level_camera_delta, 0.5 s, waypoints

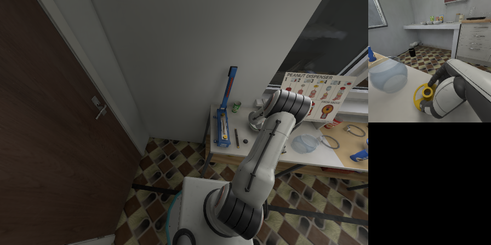R 663 785 400, 62 78 8, 14 -1 -99, 29, tips 22 31 176, 22 102 178, 9 62 106, -14 57 94, -30 55 85. Base. Camera 1589, 0 79 62, 100 0 0

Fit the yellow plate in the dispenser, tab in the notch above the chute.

R500502499500500500493t499504500i500493499r500500500l500500500 B500500500
